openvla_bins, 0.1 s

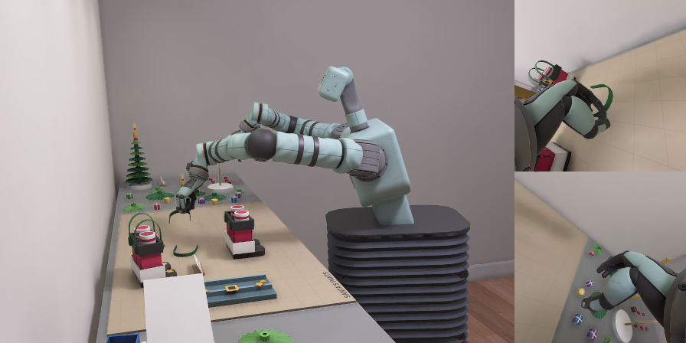R -100 -50 1978, -5 98 18, -100 -7 7, 53, tips 12 7 104, 18 72 105, 3 73 105. L -226 135 1662, 2 96 27, 56 -23 79, 0, tips 14 -32 90, 16 -42 92, 6 -37 53. Base. Camera 539, -3 -98 -20

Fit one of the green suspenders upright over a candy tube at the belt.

128 128 128 128 128 128 169 128 128 128 128 128 128 128 128 128 138 114 119 137 126 130 0 128 128 128 128 128 128 128 128 128 128 128 128
